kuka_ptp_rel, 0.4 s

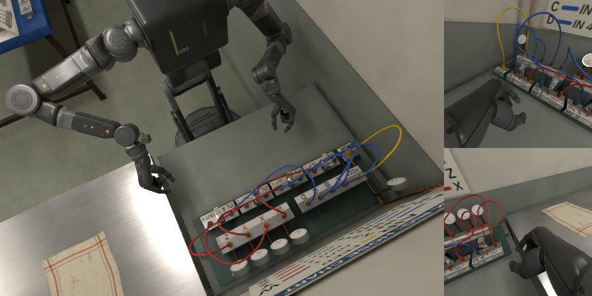R joints 57 87 -83 133 11 -48 140, 421 -313 175, 48 50 -72, 72 -69 1, 12, tips 16 28 124, 15 67 126, 7 43 74, -10 41 66, -21 39 59. L joints 6 34 -33 132 -8 -78 107, 423 157 124, 50 -48 -72, -69 -72 0, 13, tips 15 -28 124, 15 -67 125, 6 -44 74, -10 -40 66, -21 -39 60. Torso joints 392. Base. Camera 738 -214 1076, -35 13 -93, 49 87 -7

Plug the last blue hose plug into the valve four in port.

END
